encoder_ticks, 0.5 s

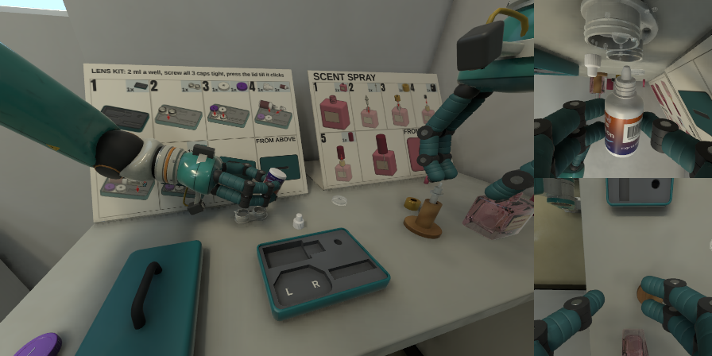R joints 102 100 -87 142 96 -75 60, 313 -289 131, -1 0 -100, 100 6 -1, 32, tips 0 -25 145, 12 24 147, -12 24 147. L joints 108 35 -127 83 -127 -46 121, 467 -95 66, -13 -95 -27, 99 -14 0, 26, tips 0 22 145, 12 -21 146, -12 -21 146. Torso joints 445. Base. Head -14 26. Camera 194 -23 216, 87 -22 -44, -25 -97 0
3212,3184,1058,3661,3146,1194,2729,32,0,-25,145,12,24,147,-12,24,147,3271,2441,600,2990,604,1525,3429,26,0,22,145,12,-21,146,-12,-21,146,445,0,0,2048,1886,2342

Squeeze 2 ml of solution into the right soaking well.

3212,3184,1058,3661,3146,1194,2729,32,0,-26,146,12,24,147,-12,24,147,3272,2442,600,2990,604,1525,3429,11,0,9,141,12,-12,143,-12,-12,143,445,0,0,2048,1886,2340
